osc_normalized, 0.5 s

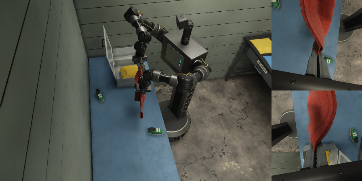R 428 -80 540, 4 4 -100, 98 -22 2, 3. L 522 106 475, -13 -26 -96, -86 51 -3, 2. Base. Camera 1086 885 1772, -33 -51 -80, -84 54 0

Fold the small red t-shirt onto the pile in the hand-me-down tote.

[-0.108, -0.017, -0.138, -0.042, 0.044, -0.370, 0.90, 0.066, 0.046, 0.111, 0.262, -0.139, -0.054, 1.00, 0.000, 0.000, 0.000]
